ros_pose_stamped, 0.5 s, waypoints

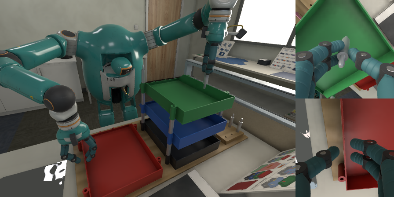R 545 -207 100, -1 6 -100, -13 99 6, 16, tips 0 -17 145, 12 16 147, -12 16 146. L 554 250 378, -4 3 -100, 79 -60 -5, 5, tips 0 13 145, 12 -9 146, -12 -10 146. Base. Camera 947 -125 516, -83 32 -46, 35 94 2
right_pose: {position: {x: 0.5449, y: -0.2066, z: 0.0999}, orientation: {x: 0.064, y: -0.997, z: -0.032, w: 0.005}}
right_gripper: {position: 0.0156}
right_thumb: {thumb_x: 0.0000, thumb_y: -0.0166, thumb_z: 0.1452}
right_index: {index_x: 0.0115, index_y: 0.0161, index_z: 0.1465}
right_middle: {middle_x: -0.0115, middle_y: 0.0160, middle_z: 0.1462}
left_pose: {position: {x: 0.5539, y: 0.2499, z: 0.3783}, orientation: {x: -0.896, y: -0.444, z: 0.009, w: 0.024}}
left_gripper: {position: 0.0047}
left_thumb: {thumb_x: 0.0000, thumb_y: 0.0126, thumb_z: 0.1445}
left_index: {index_x: 0.0115, index_y: -0.0086, index_z: 0.1462}
left_middle: {middle_x: -0.0115, middle_y: -0.0100, middle_z: 0.1462}
base: {forward: 0.0000, left: 0.0000, turn_left: 0.000}

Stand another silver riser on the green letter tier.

right_pose: {position: {x: 0.5450, y: -0.2064, z: 0.1000}, orientation: {x: 0.064, y: -0.997, z: -0.032, w: 0.005}}
right_gripper: {position: 0.0157}
right_thumb: {thumb_x: 0.0000, thumb_y: -0.0174, thumb_z: 0.1452}
right_index: {index_x: 0.0115, index_y: 0.0163, index_z: 0.1465}
right_middle: {middle_x: -0.0115, middle_y: 0.0165, middle_z: 0.1466}
left_pose: {position: {x: 0.5902, y: 0.1322, z: 0.3791}, orientation: {x: -0.896, y: -0.444, z: 0.009, w: 0.022}}
left_gripper: {position: 0.0000}
left_thumb: {thumb_x: 0.0000, thumb_y: 0.0030, thumb_z: 0.1407}
left_index: {index_x: 0.0115, index_y: -0.0019, index_z: 0.1434}
left_middle: {middle_x: -0.0115, middle_y: -0.0041, middle_z: 0.1439}
base: {forward: 0.0002, left: 0.0000, turn_left: 0.000}
